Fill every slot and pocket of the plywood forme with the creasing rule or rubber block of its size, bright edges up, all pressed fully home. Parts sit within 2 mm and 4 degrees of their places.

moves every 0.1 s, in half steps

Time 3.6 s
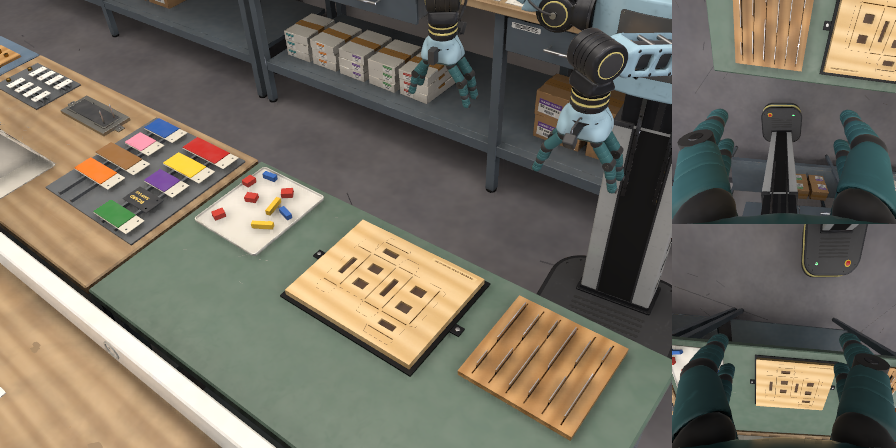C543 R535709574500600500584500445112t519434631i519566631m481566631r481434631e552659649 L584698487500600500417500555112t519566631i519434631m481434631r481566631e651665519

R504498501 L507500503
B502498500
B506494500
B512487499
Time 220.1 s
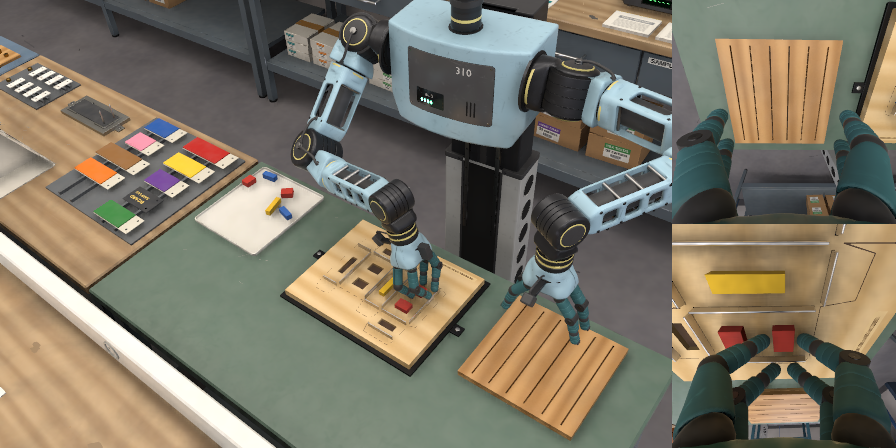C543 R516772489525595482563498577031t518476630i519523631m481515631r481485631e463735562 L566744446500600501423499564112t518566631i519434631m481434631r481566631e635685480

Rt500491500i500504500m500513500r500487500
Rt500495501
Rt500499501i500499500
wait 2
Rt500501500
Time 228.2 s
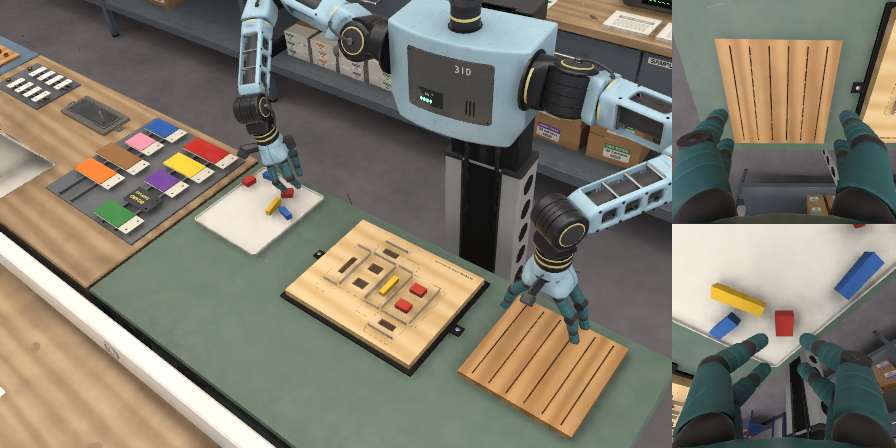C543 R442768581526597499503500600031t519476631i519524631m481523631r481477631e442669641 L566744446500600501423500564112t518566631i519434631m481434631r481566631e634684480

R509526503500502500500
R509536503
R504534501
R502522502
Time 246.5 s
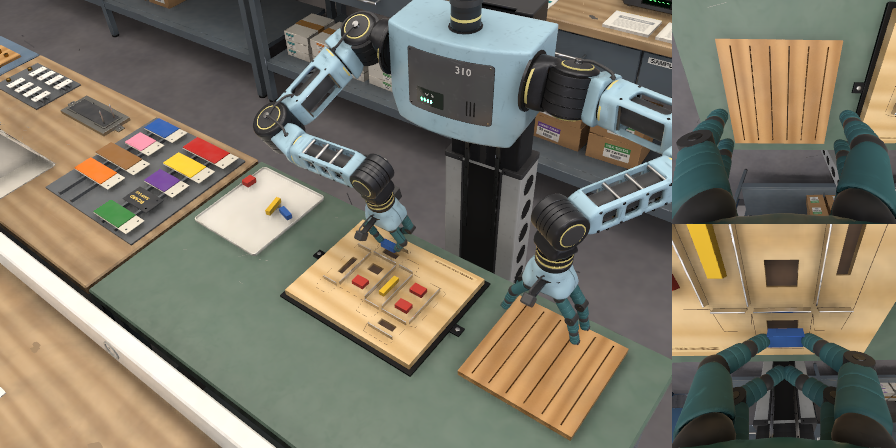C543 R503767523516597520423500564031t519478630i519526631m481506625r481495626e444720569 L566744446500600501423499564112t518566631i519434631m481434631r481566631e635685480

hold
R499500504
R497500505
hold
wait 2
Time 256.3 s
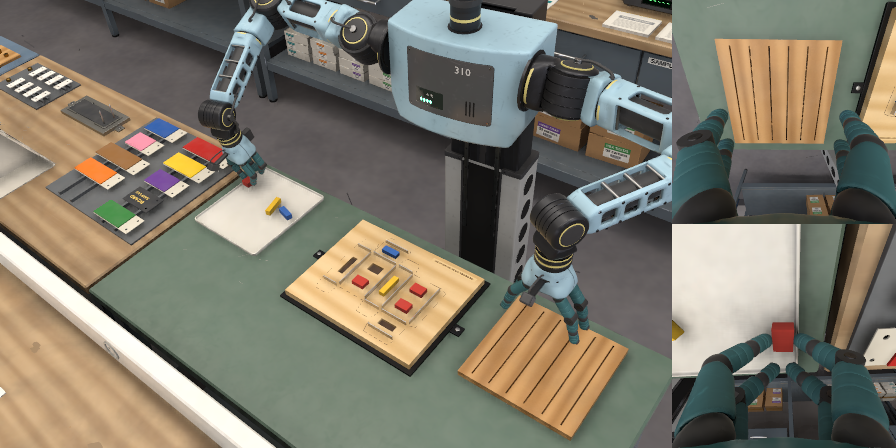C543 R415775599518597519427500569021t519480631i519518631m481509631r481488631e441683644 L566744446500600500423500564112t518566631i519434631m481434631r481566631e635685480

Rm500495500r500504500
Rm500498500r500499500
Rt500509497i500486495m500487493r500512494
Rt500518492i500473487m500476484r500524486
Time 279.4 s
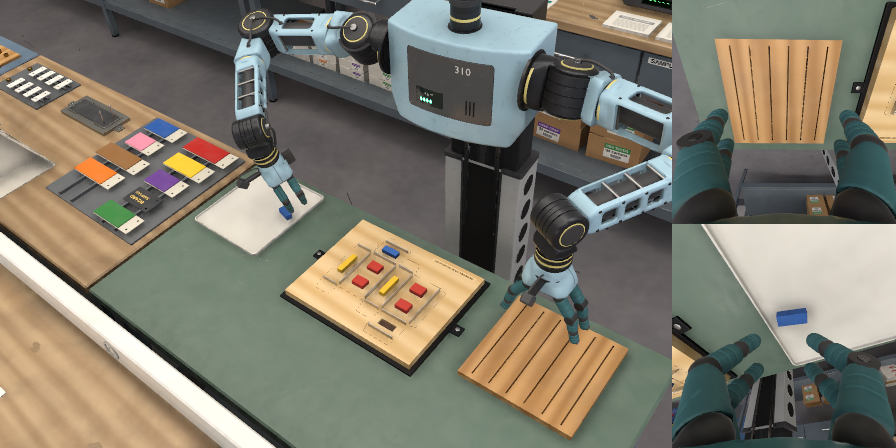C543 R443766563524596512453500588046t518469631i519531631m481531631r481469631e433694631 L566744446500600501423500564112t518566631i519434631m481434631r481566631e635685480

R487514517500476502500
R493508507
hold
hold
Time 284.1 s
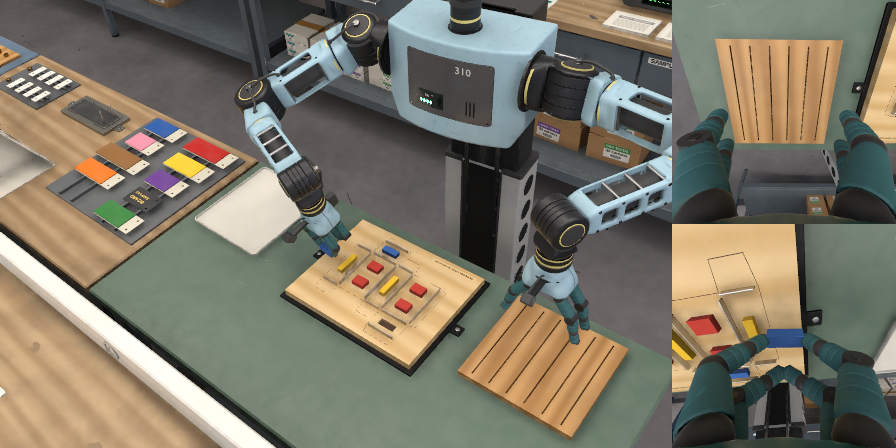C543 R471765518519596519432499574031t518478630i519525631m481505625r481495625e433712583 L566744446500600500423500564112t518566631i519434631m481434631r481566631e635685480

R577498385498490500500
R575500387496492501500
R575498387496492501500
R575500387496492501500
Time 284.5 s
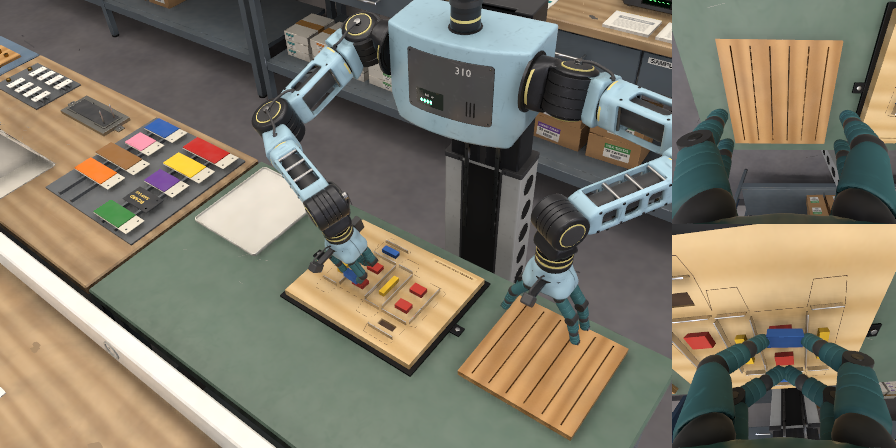C543 R484764497518596520428499570031t518478630i519525631m481505625r481495625e445712560 L566744446500600500423500564112t518566631i519434631m481434631r481566631e635685480

R575500387496492501500
R568500394496492501500
R559500408496490501500
R545506431496492501500
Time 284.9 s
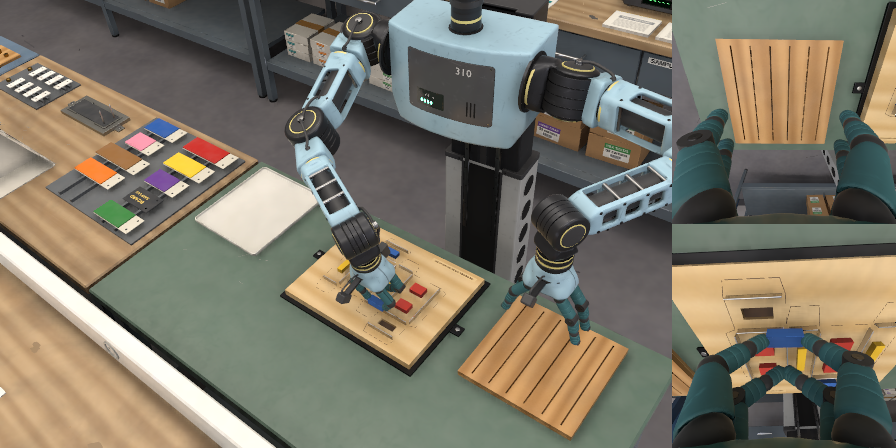C543 R496765479517596521424499565031t518478630i519525631m481505625r481495625e465708543 L566745445500600501423500564112t518566631i519434631m481434631r481566631e635685480

R530514454496494501500
R516516475496496501500
hold
R500504498
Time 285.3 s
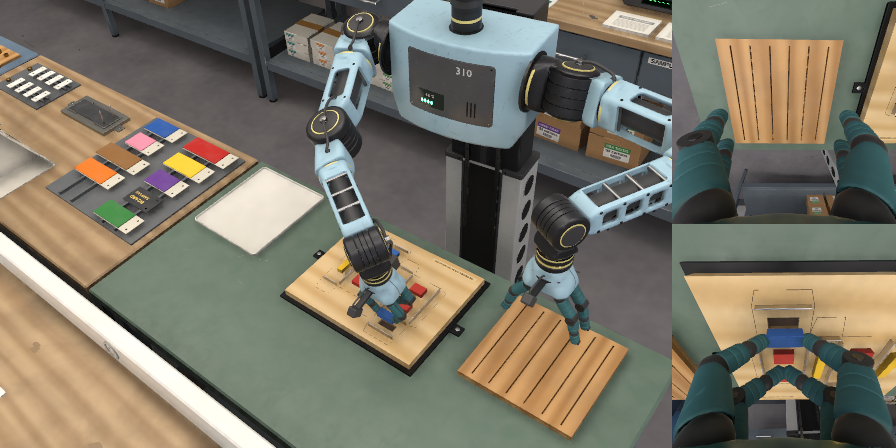C543 R499767473516596521423499563031t518478630i519525631m481505625r481495625e476706537 L566744446500600501423499564112t518566631i519434631m481434631r481566631e635685480

hold
hold
hold
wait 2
R497498507
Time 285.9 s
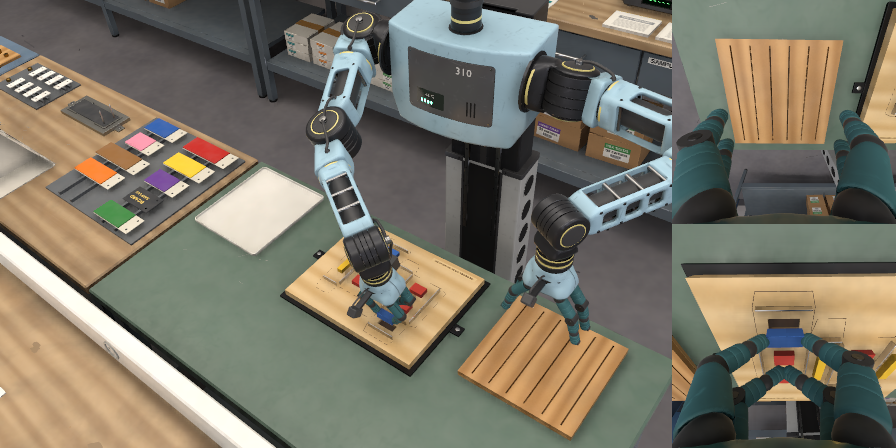C543 R499767473516597520423499564031t518478630i519525631m481505625r481495625e476706538 L566744446500600501423499564112t518566631i519434631m481434631r481566631e635685480

hold
hold
hold
hold
R498510500498502498500
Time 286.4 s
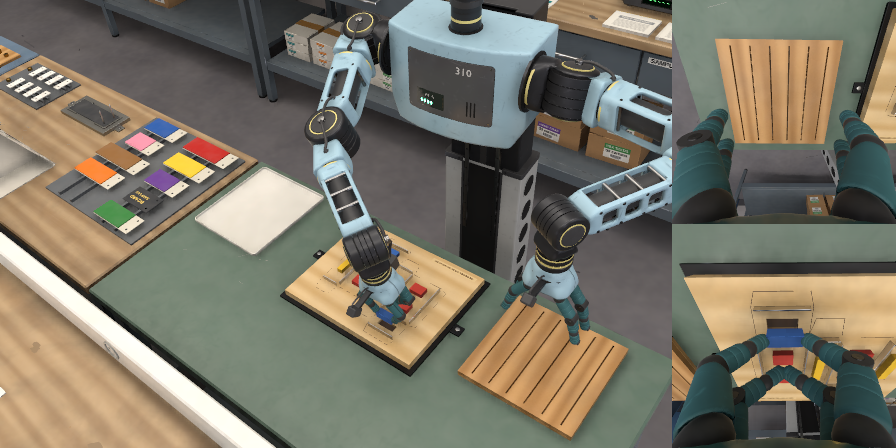C543 R499767474516597520423500564031t518478630i519525631m481505625r481495625e475706538 L566744446500600501423499564112t518566631i519434631m481434631r481566631e635685480

R497518496496504499500
R500520498
R500514502496502501500
R501508504498502500500
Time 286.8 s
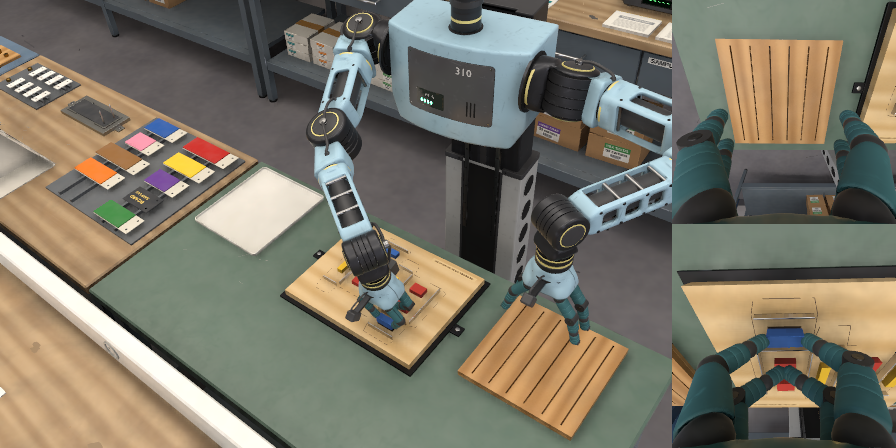C543 R499770473517597518424501565031t518478630i519525631m481505625r481495625e476707538 L566744446500600501423499564112t518566631i519434631m481434631r481566631e635685480

R501506506
R501504506
R501504506
hold
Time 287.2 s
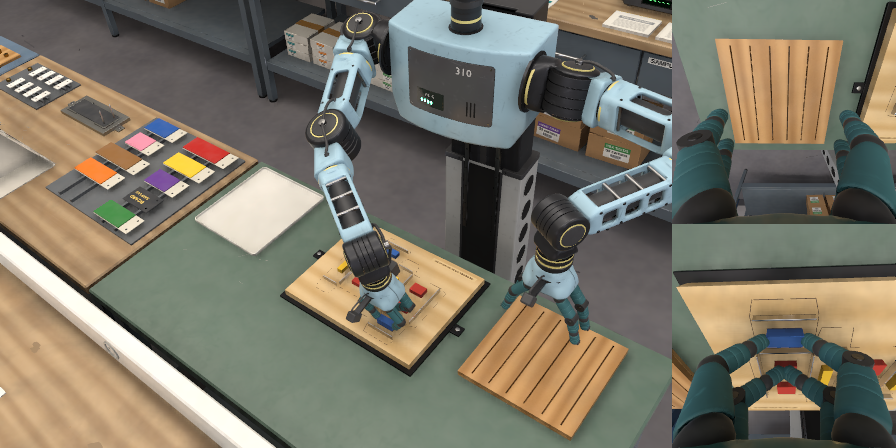C543 R499771473517597518424501565031t518478630i519525631m481505625r481495625e476708538 L566744446500600501423499564112t518566631i519434631m481434631r481566631e635685480

R501504504
hold
hold
hold
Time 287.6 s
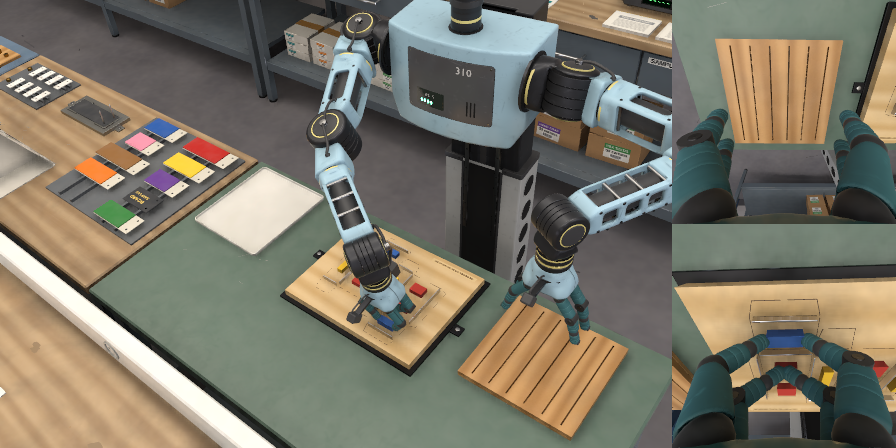C543 R499772473517597518424501565031t518478630i519525631m481505625r481495625e476708538 L566744446500600501423499564112t518566631i519434631m481434631r481566631e635685480

hold
Rt500513496i500478492m500491495r500509495
Rt500499500i500499500m500501500r500501500
Rt500498500i500502500m500502500r500498500
Rt500496500i500504500m500504500r500496500
Rt500490500i500510500m500516503r500483503
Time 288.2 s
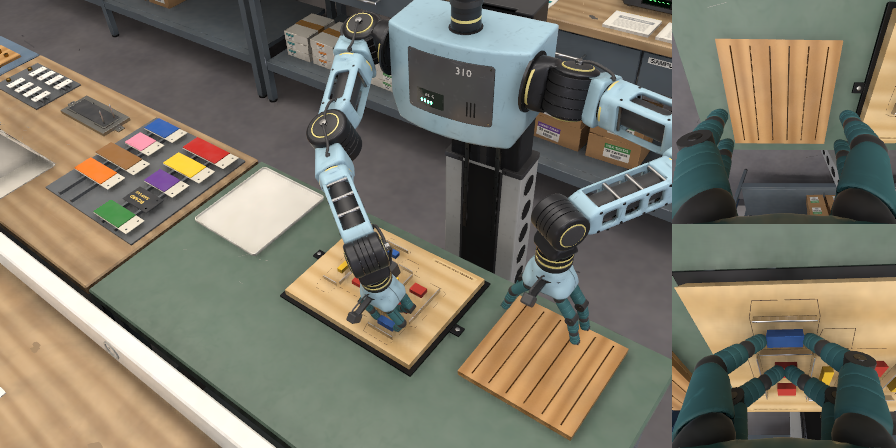C543 R499772473517597518424501565036t518475630i519528631m481508626r481492626e476708538 L566744446500600501423499564112t518566631i519434631m481434631r481566631e635685480

Rt500489500i500511500m500520504r500480504
Rt500495500i500511499m500519504r500481504
Ri500508500m500513503r500487503
Ri500503500m500508502r500492502
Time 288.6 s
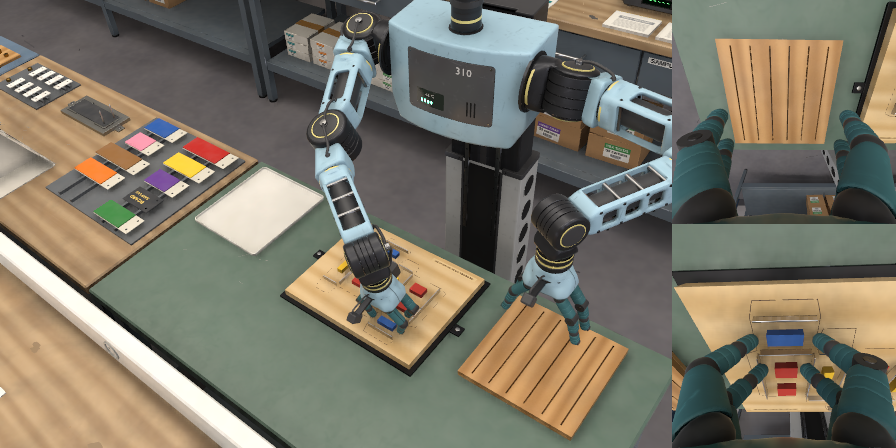C543 R499772473517597518424501565056t518467631i519538631m481528630r481473630e476708538 L566744446500600501423499564112t518566631i519434631m481434631r481566631e635685480

Ri500495500
Ri500493500r500497500
Ri500493500
Ri500495500m500501500r500499500
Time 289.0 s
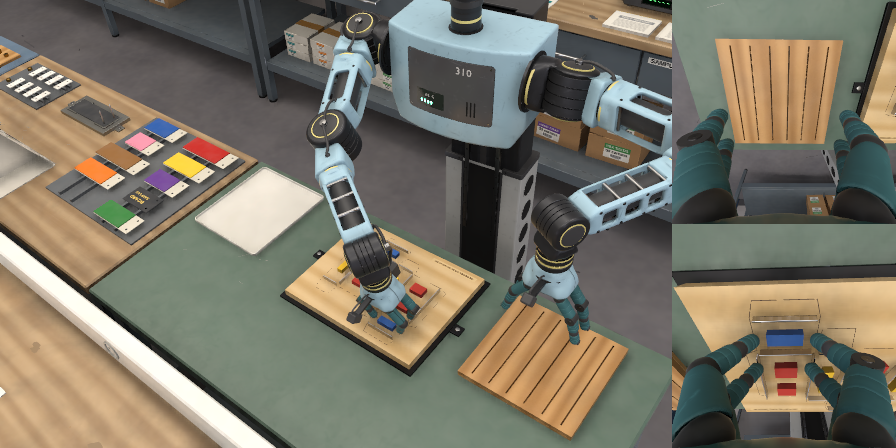C543 R499772473517597518424501565051t518467631i519534631m481532631r481468631e476708538 L566744446500600501423499564112t518566631i519434631m481434631r481566631e635685480

Ri500496500
hold
hold
R497484507502496500500
R490472512504494501500
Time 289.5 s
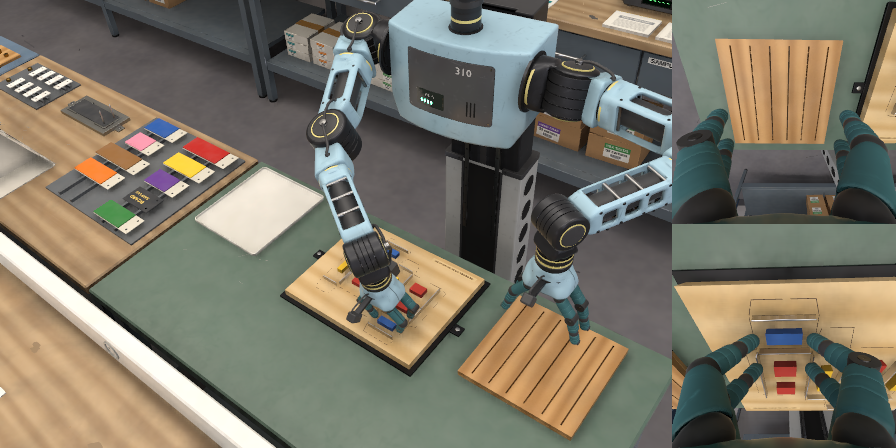C543 R499771473517597519424501565048t518467631i519531631m481532631r481468631e476708538 L566744446500600501423499564112t518566631i519434631m481434631r481566631e635685480

R472470525507494505500i500501500
R458482536510496508500
R463496533
R479504520
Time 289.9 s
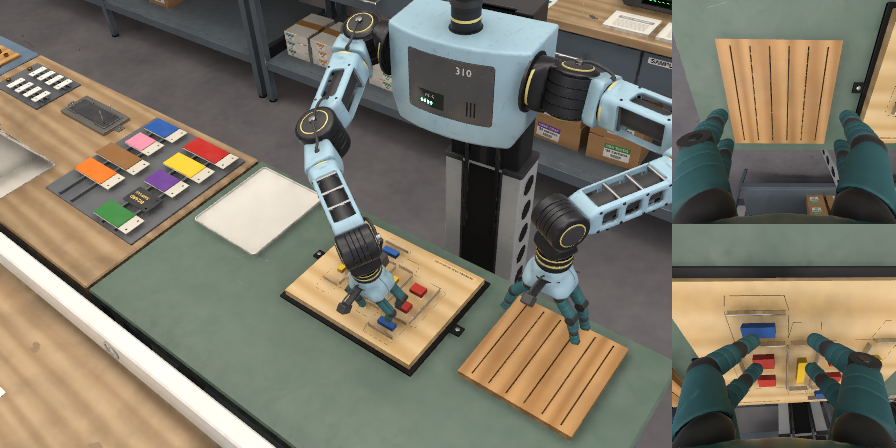C543 R493768478512597523422495563048t518467631i519532631m481532631r481468631e470707540 L566744446500600501423499564112t518566631i519434631m481434631r481566631e635685480

R494510509
R499512504
hold
Rt500500501
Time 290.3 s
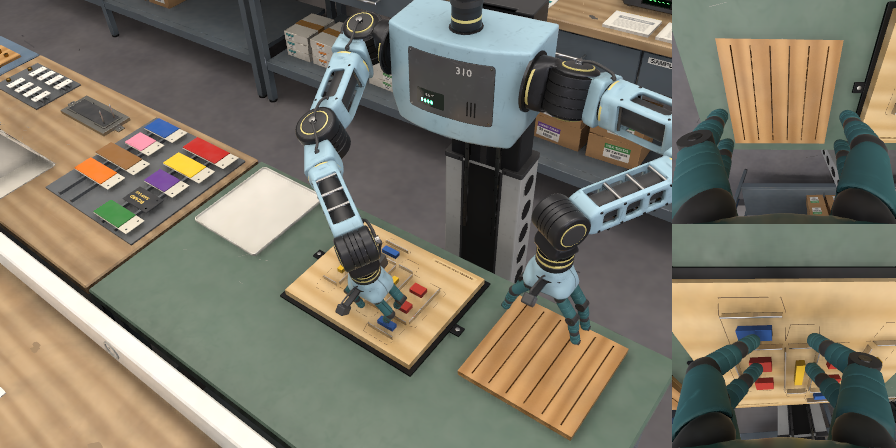C543 R493769478512597523422495563048t518468630i519532631m481532631r481468631e470707540 L566744446500600501423499564112t518566631i519434631m481434631r481566631e635685480

R499504504
Rt501499501
hold
R501502504t501505501i500495500m500495500r500505500
R499488504t500505500
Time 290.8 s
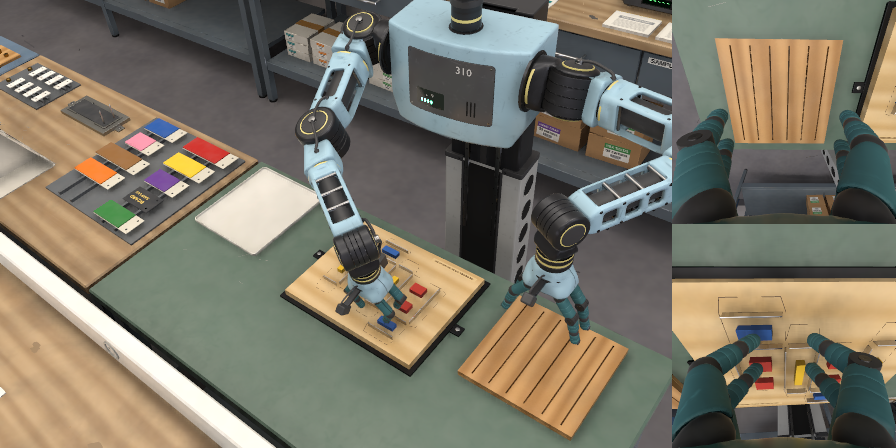C543 R493769478513597523422496563047t519468631i519531631m481532631r481468631e470707540 L566744446500600501423499564112t518566631i519434631m481434631r481566631e635685480

R499468504498500502500t500501500i500500501m500499500r500501500
R499444506480500512500t500498500i500502500m500502500r500498500
R500428512458500524500t500499500i500501500m500501500r500499500
R502414524456500524500t500488500i500512500m500512500r500488500
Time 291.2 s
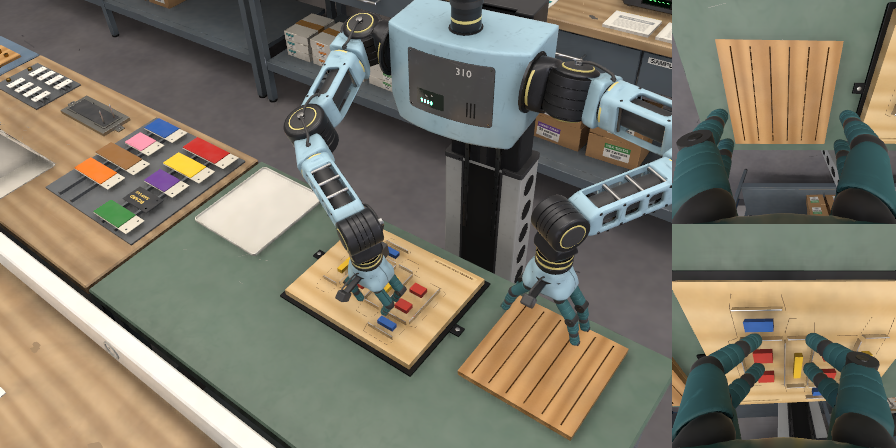C543 R493762478506599512422497563044t519470631i519530631m481530631r481470631e462705543 L566745445500600501423499564112t518566631i519434631m481434631r481566631e635685480

R502404534472500513500t500483500i500516500m500516500r500484500
R501404538t500489500i500512500m500512500r500489500
R499414539t500484500i500517500m500517500r500483500
R498438533t500480500i500522500m500522500r500479500e485488509
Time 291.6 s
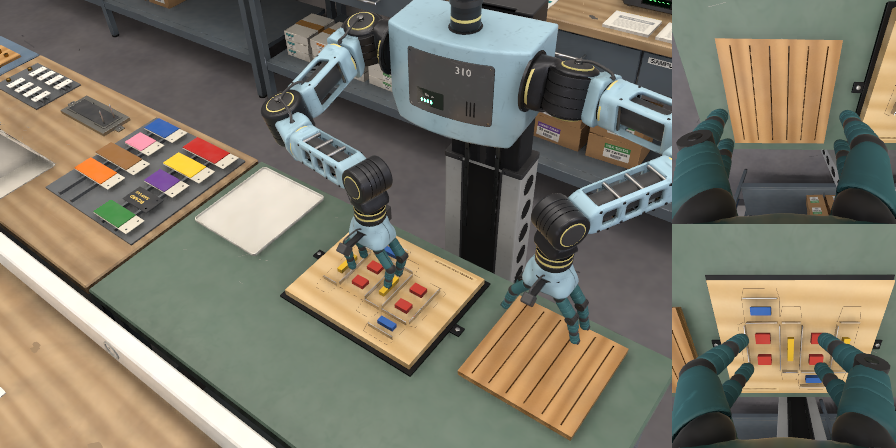C543 R493746483500600499423500563074t519454632i519545632m481545632r481456631e452700549 L566744446500600501423499564112t518566631i519434631m481434631r481566631e635685480

Rt500483501i500521500m500521500r500479500e493496505
R498488513t500488499i500514499m500514499r500485499
Rt500495499r500493499
hold
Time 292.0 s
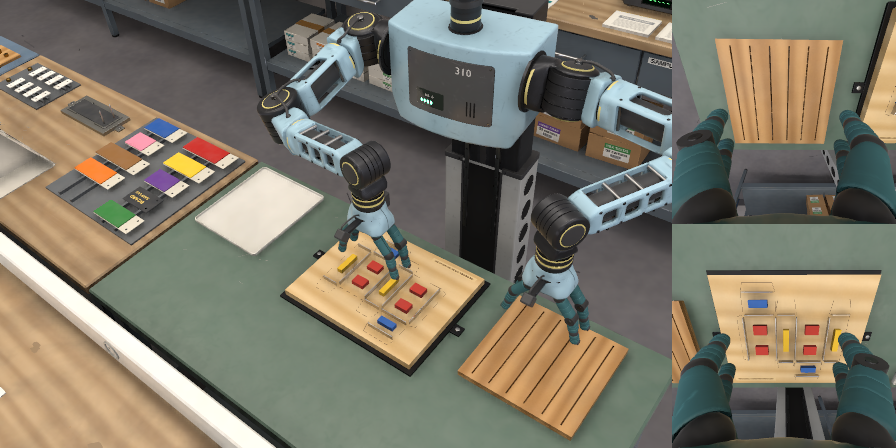C543 R493741486500600500423500563112t519435631i519565632m481565631r481435631e451699549 L566744446500600501423499564112t518566631i519434631m481434631r481566631e635685480

hold
hold
hold
hold
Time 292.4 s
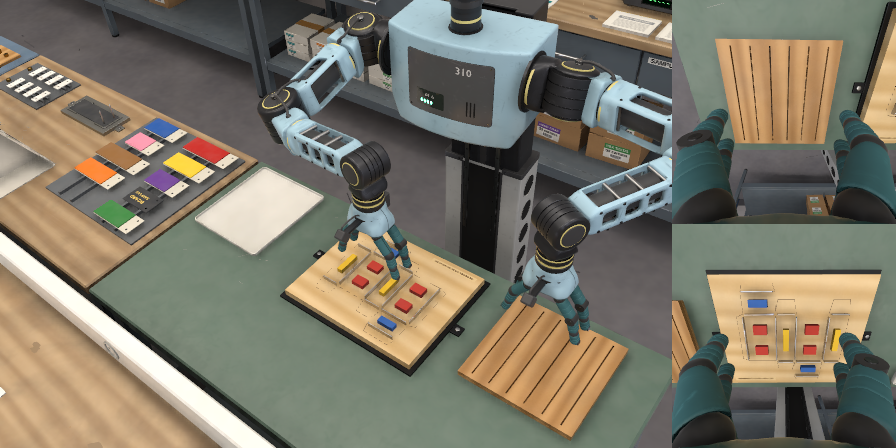C543 R493741486500600500423500563112t519434631i519565631m481565631r481434631e451699549 L566744446500600501423499564112t518566631i519434631m481434631r481566631e635685480

hold
hold
hold
hold
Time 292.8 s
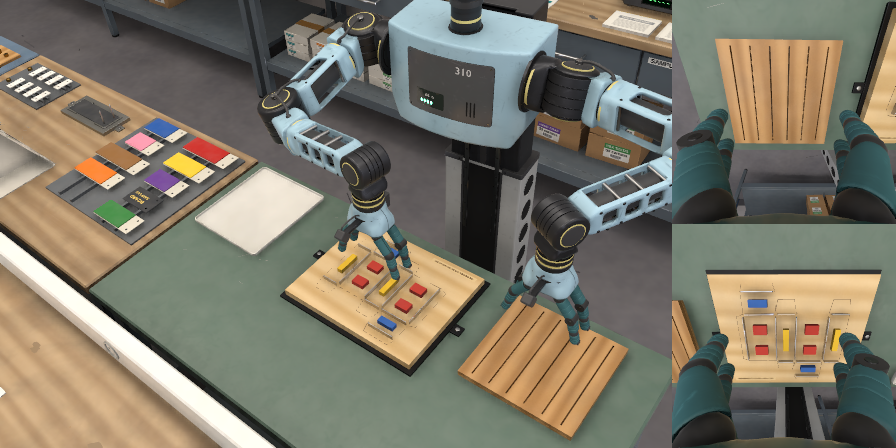C543 R493741486500600500423500563112t519434631i519565631m481565631r481434631e451699549 L566744446500600501423499564112t518566631i519434631m481434631r481566631e635685480

done
